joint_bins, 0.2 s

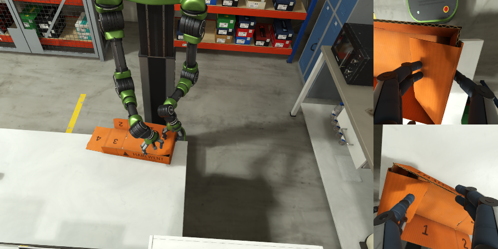R joints -21 22 73 40 -97 90, 539 32 940, 0 0 -100, 43 -90 0, 81, tips 0 -52 147, 12 46 147, -12 46 147. L joints -22 -8 104 -32 -98 -78, 409 131 888, 6 -16 -98, 14 98 -15, 53, tips 0 37 146, 12 -34 146, -12 -32 146. Torso joints 758. Base. Camera 1489 194 2354, -63 2 -77, -4 100 5

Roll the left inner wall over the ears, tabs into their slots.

125 139 110 123 112 98 179 128 125 127 128 133 128 128 133 128 128 128 128 128 128 128 77 128 128 128 128 128 128 128 128 128 128 128 128 128
